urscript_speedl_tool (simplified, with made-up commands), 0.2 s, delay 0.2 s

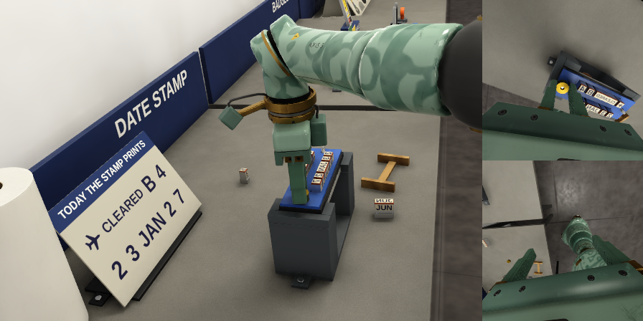R 551 171 1124, 1 100 0, 98 -1 -21, 110. L 32 386 613, 0 100 0, 14 0 99, 23. Base. Camera 535, -7 47 88, 99 14 0

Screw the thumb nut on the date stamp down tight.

right: speedl(in_tool([0.000, 0.000, 0.000, 0.00, 0.00, 0.00]), a=5)
right: rq_move(0)
left: speedl(in_tool([-0.006, 0.006, 0.001, 0.01, 0.00, 2.24]), a=5)
left: rq_move(223)
set_base([0.000, 0.000, 0.00])
